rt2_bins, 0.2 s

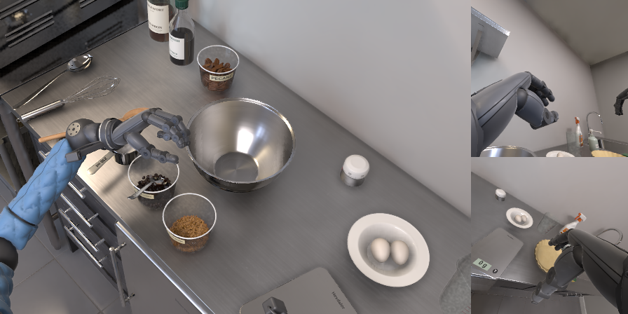R 519 6 1207, 0 0 -100, 100 0 0, 96, tips 17 -13 122, 29 106 123, 6 107 125, -18 107 121. L 466 482 1183, 49 -86 -16, -52 -14 -85, 21, tips 17 -28 123, 25 -66 124, 6 -66 125, -13 -40 67. Camera 219 -103 1967, 34 52 -78, 88 -46 8

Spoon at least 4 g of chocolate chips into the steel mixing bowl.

0 128 128 128 128 128 128 0 128 128 128 128 128 128 128 128 128 128 128 128 123 137 121 122 131 135 198 128 128 128 128 128 128 128 128 128 128 128 128
